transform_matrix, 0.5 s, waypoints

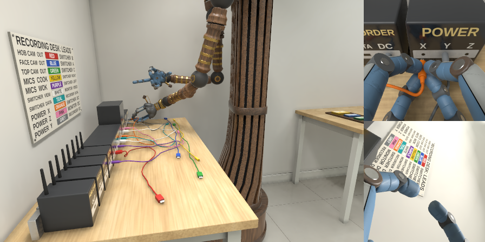R 543 -36 357, 25 96 7, 18 -12 98, 26, tips 0 -23 163, 146 0 158, 0 23 163, -146 0 158. L 696 -81 57, 89 19 -41, 43 -63 64, 9, tips 0 12 178, 17 -1 176, -1 -16 176, -13 0 174. Base. Camera 219 1488 436, 7 -97 -25, -100 -7 -3
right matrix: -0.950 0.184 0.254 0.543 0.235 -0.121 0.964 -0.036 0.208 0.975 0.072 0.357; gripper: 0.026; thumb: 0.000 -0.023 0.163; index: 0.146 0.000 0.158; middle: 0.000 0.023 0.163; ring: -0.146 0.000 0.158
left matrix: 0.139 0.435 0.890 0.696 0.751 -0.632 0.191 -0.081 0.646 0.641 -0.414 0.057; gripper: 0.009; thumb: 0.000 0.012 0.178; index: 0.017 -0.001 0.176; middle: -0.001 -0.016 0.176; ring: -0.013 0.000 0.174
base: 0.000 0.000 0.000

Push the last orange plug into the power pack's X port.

right matrix: -0.950 0.184 0.254 0.543 0.235 -0.121 0.965 -0.036 0.208 0.976 0.071 0.357; thumb: 0.000 -0.024 0.162; ring: -0.145 0.000 0.158
left matrix: 0.132 0.408 0.903 0.709 0.748 -0.639 0.179 -0.080 0.650 0.652 -0.390 0.052; gripper: 0.000; thumb: 0.000 0.007 0.175; index: 0.013 0.000 0.174; middle: 0.000 -0.010 0.174; ring: -0.011 0.000 0.174
